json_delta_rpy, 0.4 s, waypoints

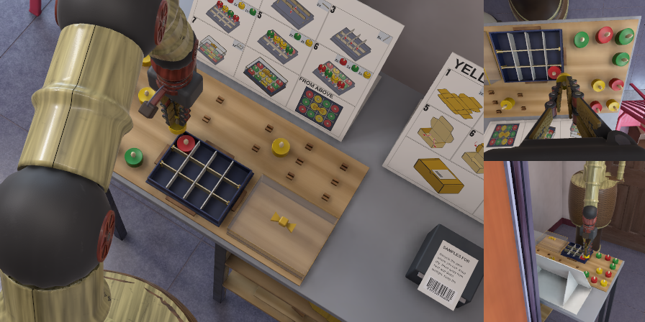R 564 11 101, 1 1 -100, 34 94 1, 8. Camera 3 -177 1347, 37 3 -93, 20 -98 5

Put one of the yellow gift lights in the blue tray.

{"arm": {"position": {"x": -33.2, "y": -59.0, "z": -13.8}, "rotation": {"roll": -0.2, "pitch": 0.3, "yaw": 0.0}, "grip": 0.04}}
